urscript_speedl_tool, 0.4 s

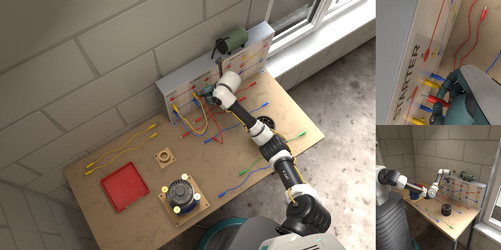R -14 1201 647, -87 50 -3, 46 82 34, 0, tips 17 35 106, 19 56 108, 6 45 63, -10 43 56, -22 42 51. Base. Camera 1418, -4 92 39, 100 5 0

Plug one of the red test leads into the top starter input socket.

speedl(in_tool([0.026, -0.001, 0.011, -0.02, 0.00, 0.05]), a=5)
rq_move(254)
set_thumb([0.000, 0.000, 0.000])
set_index([0.000, 0.000, 0.000])
set_middle([0.000, 0.000, 0.000])
set_ring([0.000, 0.000, 0.000])
set_little([0.000, 0.000, 0.000])
set_base([0.000, 0.000, 0.000])
